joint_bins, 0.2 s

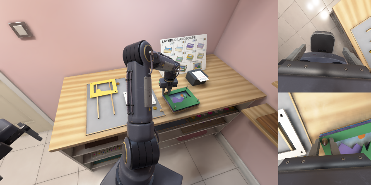R joints 50 32 -56 87 34 56 -52, 83 -672 55, 0 0 -100, -85 -52 0, 28. L joints -47 25 -5 86 -13 83 45, 377 -12 291, 0 0 -100, 0 -100 0, 110. Torso joints 478. Base. Head -64 48. Camera 6 -74 691, 29 -61 -74, -90 -43 0

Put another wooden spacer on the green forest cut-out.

124 123 124 127 123 133 132 65 128 128 128 128 128 128 128 255 128 128 128 128 128 128
